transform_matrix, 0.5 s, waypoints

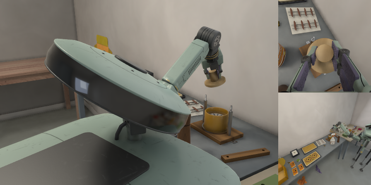R 898 265 300, 63 23 -74, 62 -72 30, 33. Base. Camera -135 -309 621, 66 67 -33, 70 -71 -3
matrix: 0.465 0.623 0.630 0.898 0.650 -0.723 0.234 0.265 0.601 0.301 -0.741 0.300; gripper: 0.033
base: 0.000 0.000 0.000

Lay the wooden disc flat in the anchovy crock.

matrix: 0.465 0.622 0.630 0.898 0.650 -0.723 0.234 0.265 0.601 0.301 -0.740 0.300; gripper: 0.018
base: -0.009 -0.020 0.000
